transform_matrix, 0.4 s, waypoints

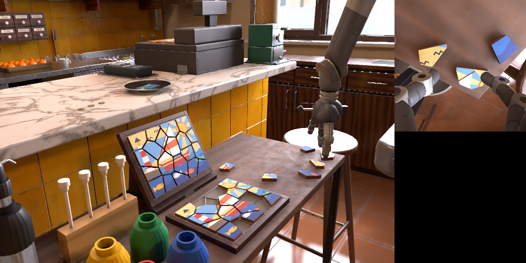R 384 -114 54, 0 0 -100, 50 -86 0, 70, tips 0 -48 176, 30 125 157, 0 45 178, -30 122 159. Base. Camera -15 1039 517, 62 -71 -33, -76 -65 -3
matrix: 0.864 0.504 0.004 0.384 0.504 -0.864 0.004 -0.114 0.005 -0.002 -1.000 0.054; gripper: 0.070; thumb: 0.000 -0.048 0.176; index: 0.030 0.125 0.157; middle: 0.000 0.045 0.178; ring: -0.030 0.122 0.159
base: 0.000 0.000 0.000

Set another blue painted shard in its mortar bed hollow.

matrix: 0.816 0.578 0.002 0.378 0.578 -0.816 0.002 -0.149 0.003 -0.001 -1.000 0.045; index: 0.030 0.126 0.156; ring: -0.030 0.125 0.157
